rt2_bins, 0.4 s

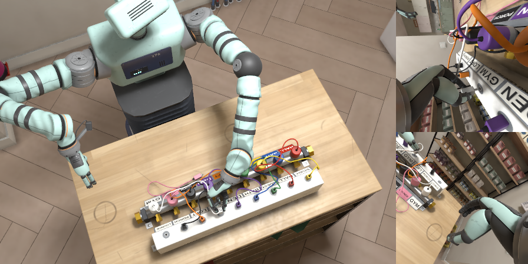R 442 -310 275, 0 0 -100, 100 0 0, 53, tips 13 6 104, 20 72 105, 6 72 105. L 676 41 144, 70 -11 -71, 10 99 -5, 3, tips 13 -26 104, 14 -46 106, 6 -38 52. Base. Camera 974 -88 1572, -38 11 -92, 37 93 -4

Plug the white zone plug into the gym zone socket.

0 128 128 128 128 128 128 87 128 128 128 128 128 128 128 128 128 128 128 120 128 128 128 255 127 128 128 128 129 128 128 128 128 128 128 128
